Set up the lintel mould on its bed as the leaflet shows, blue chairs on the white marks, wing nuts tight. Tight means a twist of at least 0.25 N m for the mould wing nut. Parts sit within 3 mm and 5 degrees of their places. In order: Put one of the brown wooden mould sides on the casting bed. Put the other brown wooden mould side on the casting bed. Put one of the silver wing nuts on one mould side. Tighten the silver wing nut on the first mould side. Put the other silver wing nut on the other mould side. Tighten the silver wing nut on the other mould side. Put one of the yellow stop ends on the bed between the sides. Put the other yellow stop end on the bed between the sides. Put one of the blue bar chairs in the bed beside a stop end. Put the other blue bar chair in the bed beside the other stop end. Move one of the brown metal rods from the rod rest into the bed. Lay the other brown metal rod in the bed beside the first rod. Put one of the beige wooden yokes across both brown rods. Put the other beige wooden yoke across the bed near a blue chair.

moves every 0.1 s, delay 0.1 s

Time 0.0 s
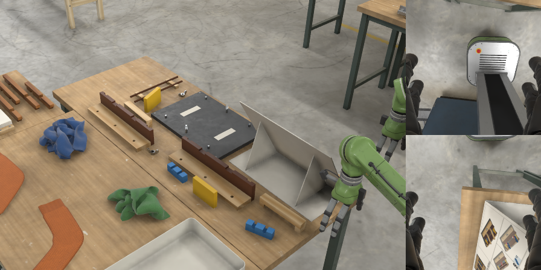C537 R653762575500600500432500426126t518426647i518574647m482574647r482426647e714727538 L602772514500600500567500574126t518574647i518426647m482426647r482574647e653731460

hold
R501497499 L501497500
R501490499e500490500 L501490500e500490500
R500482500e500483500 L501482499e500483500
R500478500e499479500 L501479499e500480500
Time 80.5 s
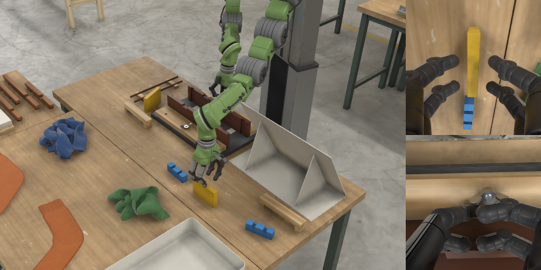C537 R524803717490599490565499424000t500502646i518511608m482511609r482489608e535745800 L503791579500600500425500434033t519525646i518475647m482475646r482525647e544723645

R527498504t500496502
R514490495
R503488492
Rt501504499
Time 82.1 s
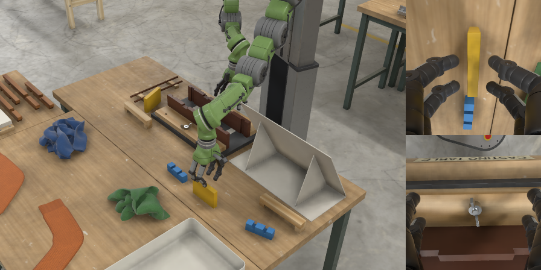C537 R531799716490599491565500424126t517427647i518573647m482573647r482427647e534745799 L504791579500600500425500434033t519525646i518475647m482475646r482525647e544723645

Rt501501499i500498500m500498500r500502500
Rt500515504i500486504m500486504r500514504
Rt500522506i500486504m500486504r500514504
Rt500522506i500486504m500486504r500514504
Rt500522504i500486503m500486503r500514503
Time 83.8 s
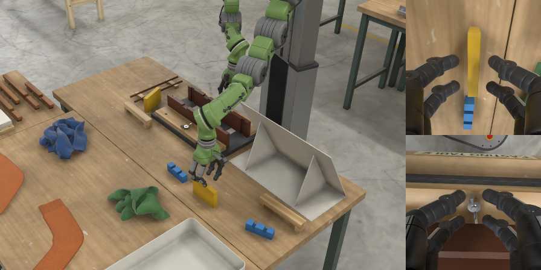C537 R528799713489599491575502434015t518485647i518516648m482516648r482484647e534745796 L504791579500600500425500434033t519525646i518475647m482475646r482525647e544723645

R500509499
R501508502500500500500
R500505502
hold
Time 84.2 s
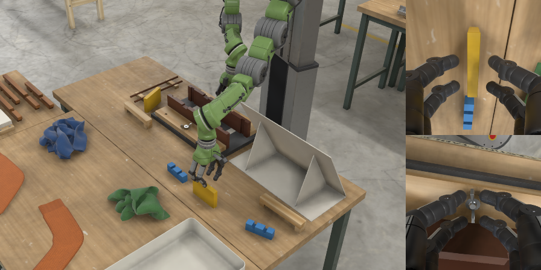C537 R528802712489599491578503438014t518485647i518515646m482515647r482485647e534746795 L504791579500600500425500434033t519525646i518475647m482475646r482525647e544723645

R501501501
R501500501
hold
R500499501500502500500t500506500i500496501m500494500r500506500
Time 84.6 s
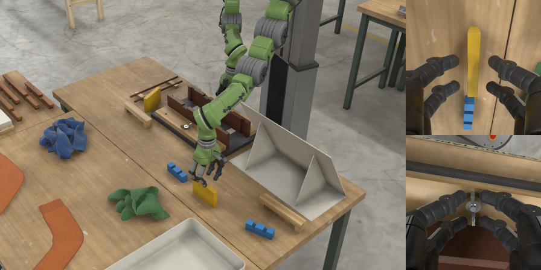C537 R528803712489599491578503437014t518485647i518515646m482515647r482485647e534746795 L504791579500600500425500434033t519525646i518475647m482475646r482525647e544723645

R500500501499504500500
R501500501499506499500i500495500m500494499r500506499
R501500502499505499500t500506500i500494500m500493500r500506500
R501499501499505500500t500501500i500494500m500498500r500506500
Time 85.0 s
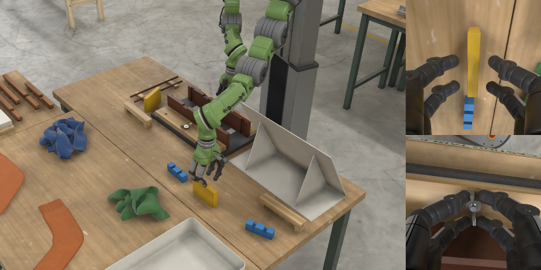C537 R528803712489599491575502433006t518490647i518512647m482510647r482490647e534746795 L504791579500600500425500434033t519525646i518475647m482475646r482525647e544723645

R501499501499506500500t500501499i500494500m500499499
R501500501499513499500t500508496i500492496m500489495r500507496
R500500501498523497500t500519491i500480489m500475487r500521488
R500500501497531497500t500528484i500470479m500463476r500531478
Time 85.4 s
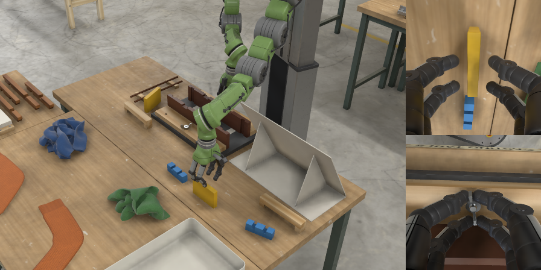C537 R528803712489599491566500425001t518489647i518506647m482510647r482494647e534746795 L504791579500600500425500434033t519525646i518475647m482475646r482525647e544723645

R501499501496534497500t500529482i500468476m500461473r500534476
R501499501496533497500t500528483i500468477r500533477
R501499501496533497500r500532478
R501498501497527498500m500462474
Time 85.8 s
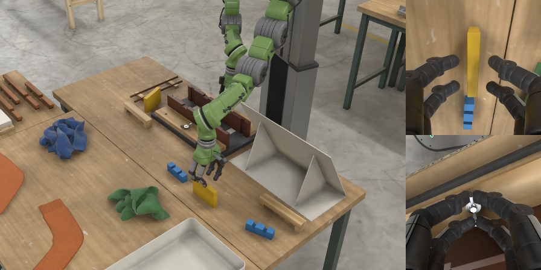C537 R528804713489599491520493402000t518491647i518505646m482509647r482496645e534747795 L504791579500600500425500434033t519525646i518475647m482475646r482525647e544723645

R501498501498514499500
Ri500469478r500529479
hold
hold
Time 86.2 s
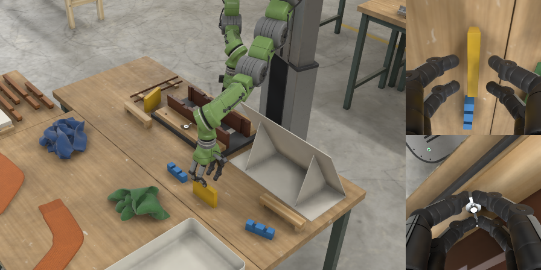C537 R528804713489599491503491400000t518491647i518505646m482510647r482497645e534747795 L504791579500600500425500434033t519525646i518475647m482475646r482525647e544723645

L501508502
L501518502
L501524501
L500523501
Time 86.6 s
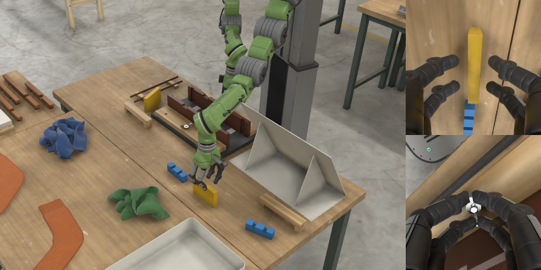C537 R528804713489599491503491400000t518491647i518505646m482510647r482497645e534747795 L504798579501600500425501434033t519525646i518475647m482475646r482525647e543723644

Ri500470479m500460473r500529480 L500519501
L501514502
L501506501
hold
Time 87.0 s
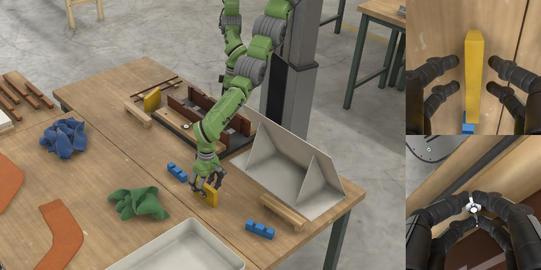C537 R528804713489599491503491400000t518491647i518505646m482510647r482497645e534747795 L504805579501600500425501434033t519525646i518475647m482475646r482525647e543721643

hold
L501499502
Rt501522488i500476485m500468481r500522486 Lt500498500i500503500m500503500r500497500
Rt500508497i500491496m500488495r500508496 Lt500492500i500508500m500508500r500492500
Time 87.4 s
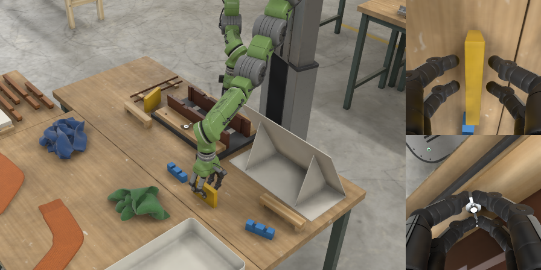C537 R528804713489599491503491400000t518491647i518505646m482510647r482497645e534747795 L504805579500600500425500434033t519525646i518475647m482475646r482525647e543722643

Rt500499500i500501500m500500501r500499500 Lt500489500i500511500m500512500r500488500
Rt500499500i500501500m500501500r500499500 Lt500495499i500508498m500508498r500492498
Rt500499500i500502500m500501500r500499500 Lt500500501i500501500m500501500r500499500
R500500501t500499499i500502500m500502499r500499499 Lt500499499i500503499m500502499r500498499
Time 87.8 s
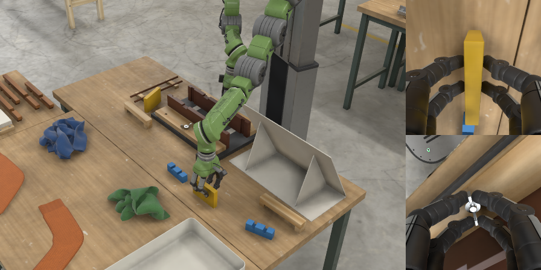C537 R528803712489599491502491400003t517487648i518506646m482513648r482494646e534747795 L504805579500600500425500434017t519517646i518484646m482484646r482516646e543722643

Rt500496499i500507500m500505499r500493500 Lt500489497i500515495m500515495r500484495
Rt501496498i500508500r500491500 Lt500480491i500527487m500527487r500472487
Rm500502499 Lt500477488i500532482m500532482r500468482
Rt501500500r500495501 Lt500478489r500469483
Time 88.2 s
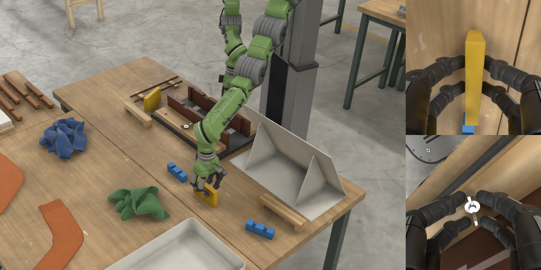C537 R528803712489599491502491400014t518483646i518513646m482516647r482487646e534747795 L504805579500600500425500434012t519514646i518486646m482486645r482514646e543722643

R501497502i500502501m500499500r500498501 L500496502m500531483
R501483502e500494498 L499484505500501500500e500501500
R498468503500501500500 L497470512500503500500e504512514
R487459511500506499500 L492463529499509500500e506522527
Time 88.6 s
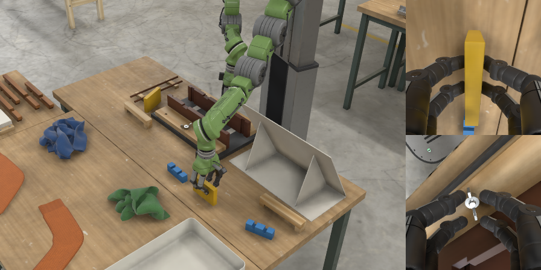C537 R527796712489599491501491400015t519484647i518515647m482516647r482484647e534745795 L503799580500600500424500435011t519514645i518486646m482486645r482514645e544724646

R475459523500512498500 L488464546500515500500
R462467534499518498500 L484466555501518500500
R454478541500521497500 L482471560501519500500
R450484543500523497500 L482473561501520499500
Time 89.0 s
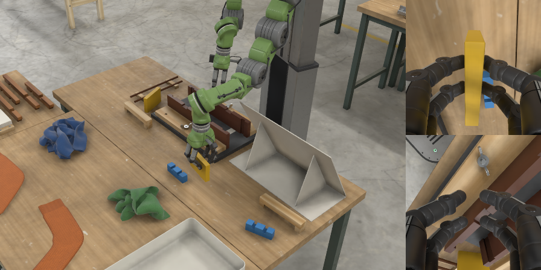C537 R513782725492599492478490403015t519484647i518515647m482516647r482484647e539741802 L497785602499600499411499455011t519514645i518486646m482486645r482514645e546734661

R449487543500524498500 L482475561501521499500
R449489543501524498500 L482477561501521499500
R449489543501524498500 L483479562502521500500
R448489544501523498500 L485481563502521500500
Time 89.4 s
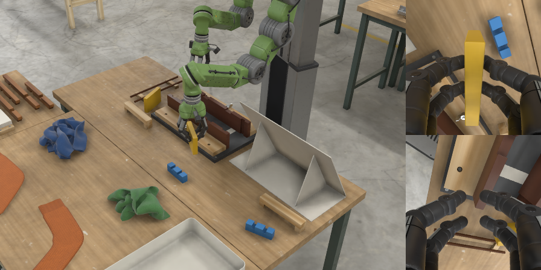C537 R491777743494600493446491416015t519484647i518515647m482516647r482484647e547739799 L489775628499600499401499484011t519514645i518486646m482486645r482514645e547736674

R448489544502523498500 L486484565501521499500
R449489544502524498500 L488487566501521499500
R448488544502524499500 L489490567501521499500
R448488545502524499500 L491493568501520500500
